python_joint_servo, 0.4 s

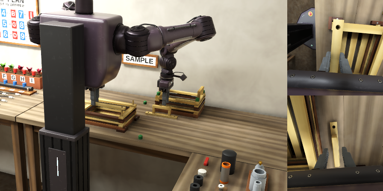R joints 103 45 -126 104 -62 3 54, 459 -235 882, 0 0 -100, -100 -4 0, 34. L joints 100 9 -111 138 -69 -8 126, 212 39 918, 0 0 -100, 100 1 0, 21. Torso joints 759. Base. Camera -1244 -744 1535, 89 33 -33, 36 -93 4
right.servo_j([1.800, 0.794, -2.193, 1.811, -1.089, 0.051, 0.937])
right.gripper.move(0.034)
left.servo_j([1.747, 0.159, -1.943, 2.409, -1.212, -0.134, 2.205])
left.gripper.move(0.021)
torso.move(0.759)
base.move(0.000, 0.000, 0.000)

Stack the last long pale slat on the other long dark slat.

right.servo_j([1.746, 0.778, -2.201, 1.779, -1.049, 0.022, 0.925])
left.servo_j([1.682, 0.140, -2.022, 2.356, -1.181, -0.222, 2.160])
left.gripper.move(0.001)
